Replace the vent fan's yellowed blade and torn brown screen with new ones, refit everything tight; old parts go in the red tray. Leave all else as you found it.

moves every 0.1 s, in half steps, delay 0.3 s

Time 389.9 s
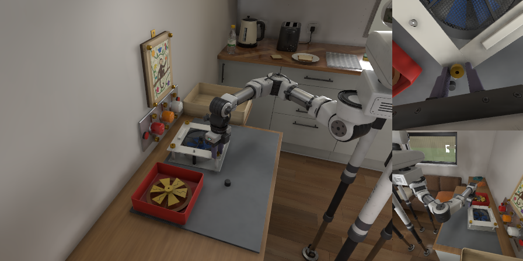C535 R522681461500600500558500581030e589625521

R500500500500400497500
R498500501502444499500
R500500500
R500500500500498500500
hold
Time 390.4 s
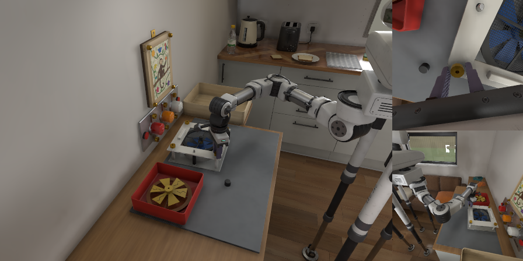C535 R522680461500600500467500594030e589627521

hold
R500500500500500500470
hold
hold
hold
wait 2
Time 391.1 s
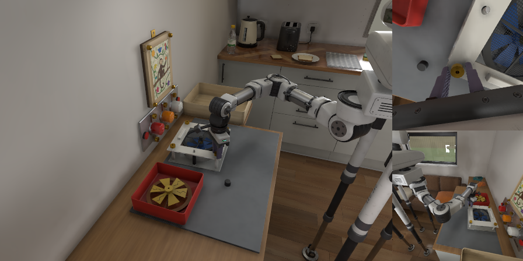C535 R522680461500600500464500593026e589627521

R500500500500518500500
R500500500501560502500
R500500500500598503500e500502500
R500500500500616503500
R500500500500618503500
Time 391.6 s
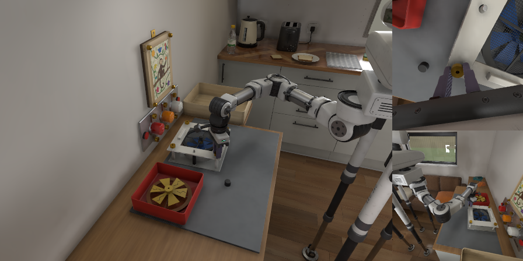C535 R522680461500600500473500596022e589626521

R498500501498618501500
R500500503500618500500
R500500503501618502500
R501500502500618503500
R501500502500618503500
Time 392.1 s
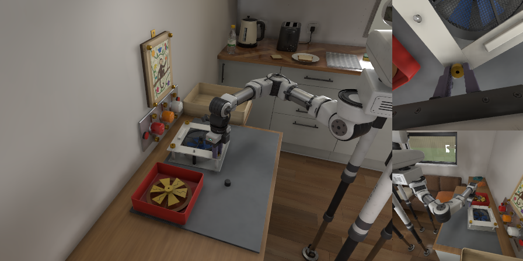C535 R522680460500600500568500573022e589626521

R501500502501620502500
R501500502500620500500e499498498
R501500502501618502500
R501500502501618502500
R501500502501618502500
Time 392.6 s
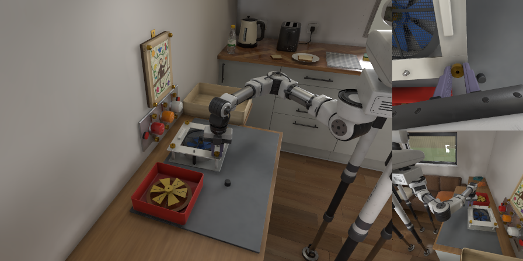C535 R522680460500600500597500476022e589623521

R501500502501618502500
R501500502501618502500e504494502
R503500500501618502500
R503500500501618502500
R503500500501618502500
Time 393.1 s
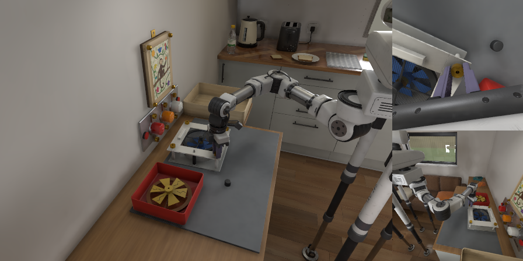C535 R521681461501600500527499404022e589622521

R503500500501618502500e504494502
R503500500501618502500
R503500500500618500500
R502500499500618500500
R502502499500618500500
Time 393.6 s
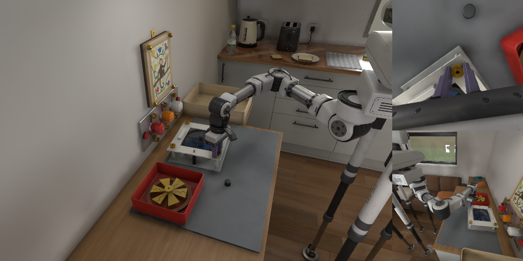C535 R521681461500600500430500429022e589620521

R502502499501618502500e503490500
R502502499501600502500
R502502499500558500500
hold
hold
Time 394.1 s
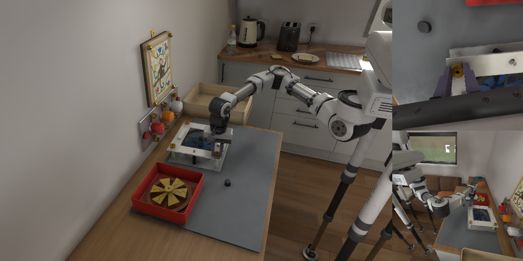C535 R522681461500600500403500526022e590617521

R500500500500498500510
R500500500500498500508
hold
hold
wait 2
R500500500500498500500
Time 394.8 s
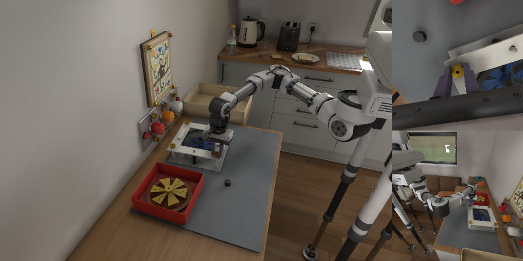C535 R522681461500600500409500540022e590616520

R500500500500462500500
R500500500500418500500
R500500500500390500500
R500500500500382500500
R500500500500382500500
R500500500500382500500
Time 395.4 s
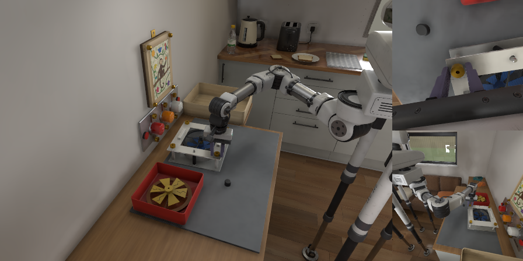C535 R522681461500600500401500514030e590617521

R500500500502382499500
R500500500502382499500e498514501
R500500500500382500500
R500500500499382498500
R500500500502382499500
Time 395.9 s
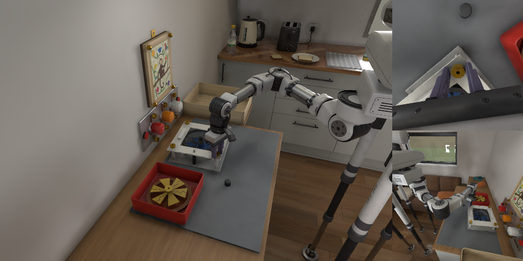C535 R522681461500600500439500421030e590619521

R500500500502382499500
R500500500500382500500
R500500500499382498500
R500500500500382500500e501514502
R500500500500382500500
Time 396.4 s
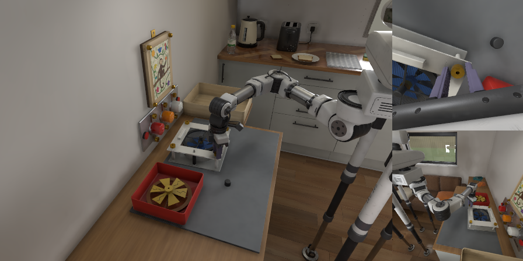C535 R522681461500600501539500408030e589622521

R500500500502382499500
R500500500502382499500
R500502500502382499500
R500502500499382498500
R500500500499382498500
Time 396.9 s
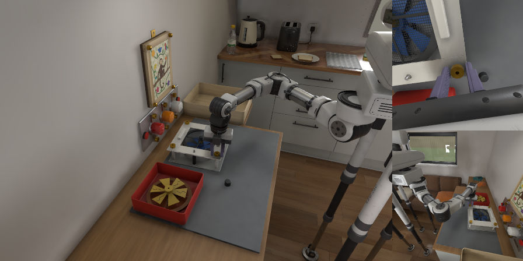C535 R522681461500600500599500489030e589624521

R500500500500382500500
R500500500502382499500
R500500500502382499500
R500500500502382499500
R500500500500386500500
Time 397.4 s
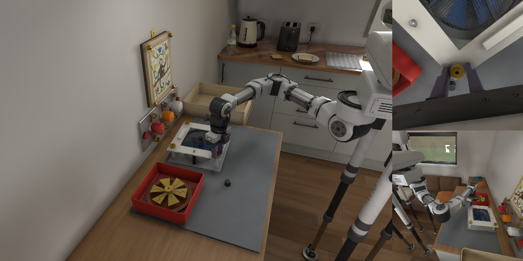C535 R522681461500600500558500581030e589626521

R500498500500420500500
R500500500500464500500e501510502
R500500500
hold
R500500500500502500470
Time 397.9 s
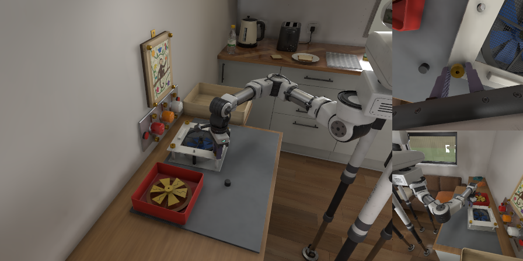C535 R522681461500600500467500594030e589626521

hold
hold
hold
hold
hold
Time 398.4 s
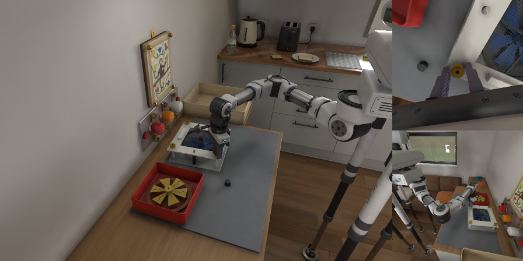C535 R522681461500600500464500593030e589627521

R500500500500502500500
R500500500500538500500
R500500500500582500500
R498500501500610500500
R498500501500618500500
R498500501500618500500
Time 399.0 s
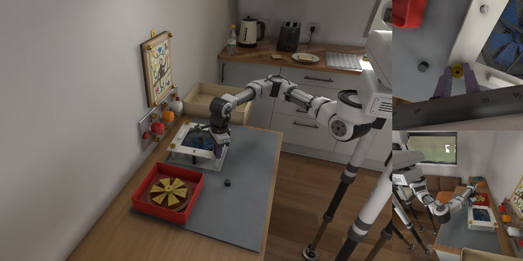C535 R522681461500600500473500596022e589627521

R498500501498618501500e499498498
R498500501498618501500
R498500501500618503500
R500500503500618503500e504498502
R500500503500620503500
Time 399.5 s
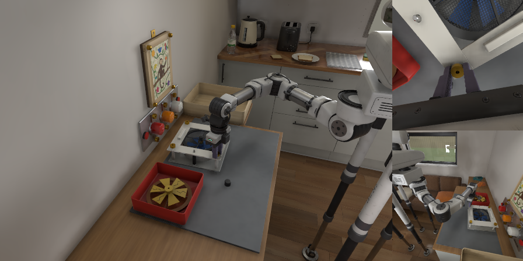C535 R522681460500600500568500573022e589625521

R500500503500620503500
R501500502500618503500
R501500502501618502500
R501500502501618502500e500494500
R501500502501618502500
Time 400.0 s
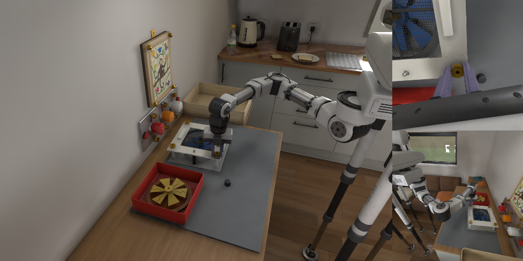C535 R522681460501600500597499476022e589624521

R501500502501618502500
R501500502501618502500
R501500502501618502500e504494502
R503500500501618502500
R503500500501618502500
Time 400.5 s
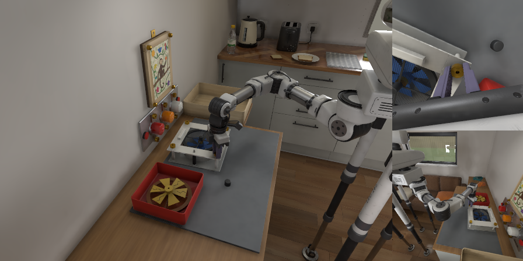C535 R521681461500600500527500404022e589622521

R503500500500618500500
R502500499500618500500
R502500499500618500500e499494498
R502502499498618501500
R502502499500618503500
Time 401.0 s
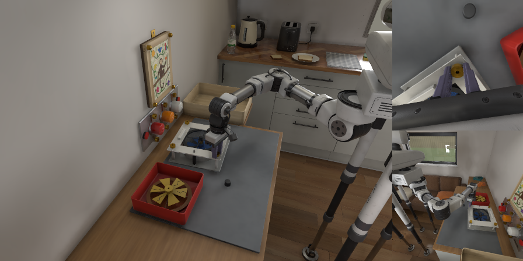C535 R521681461500600500430500429022e589619521

R502502499501616502500
R500502500500580500500
R500500500500536500500
hold
hold
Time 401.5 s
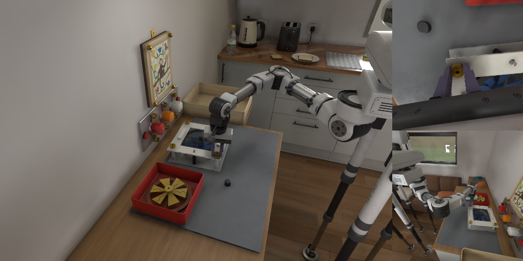C535 R522681461500600500403500526022e590616521

R499500498500500500510
R499500498500500500508
hold
hold
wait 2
R501500502500496500500
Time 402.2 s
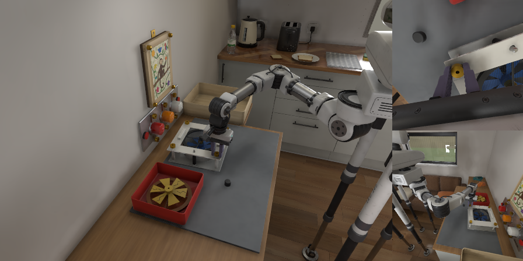C535 R522681461500600500409500541023e590616520

R501500502500464500500
R500500500500422500500
R500500500500398500500
R500500500500392500500e500518503
R500500500500390500500
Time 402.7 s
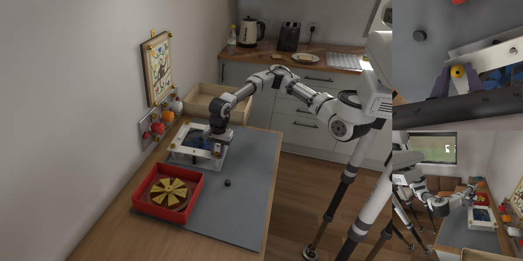C535 R522681461500600500405500532030e590616520

R500502500500390500500
R500500500502390499500
R500500500502392499500
R500500500500392500500
R500500500500390500500
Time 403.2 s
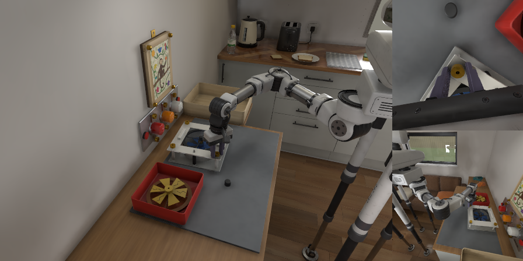C535 R522681461500600500419500442030e590620521

R500500500500390500500
R500500500502390499500e497514500
R500500500502390499500
R500500500500390500500
R500500500499392498500
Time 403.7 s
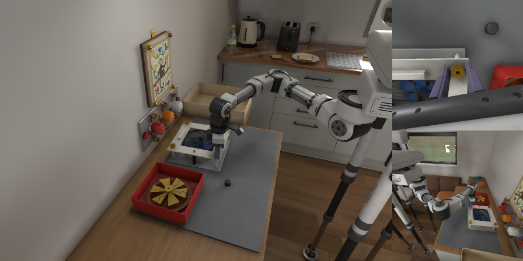C535 R522681461500600500503500400030e590621521

R500500500500394497500
R500500500500426500500
R500500500500466500500
hold
hold
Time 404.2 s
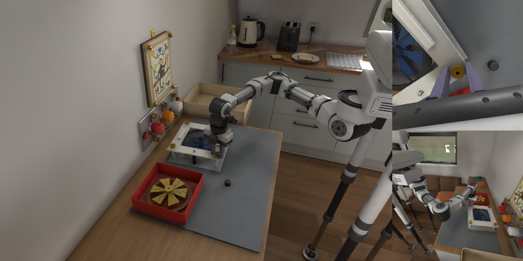C535 R522681461500600500584500447030e589623521

R500500500500502500470
R500500500
hold
hold
hold
hold
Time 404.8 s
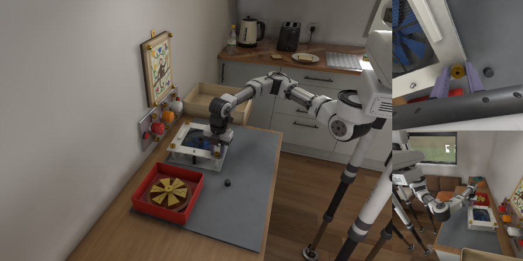C535 R522681461500600500591500459030e589624521

R500500500500502500500
R500500500500534500500
R500500500500576500500
R500500500500604500500e500498500
R500500500501610502500
R500500500501610502500
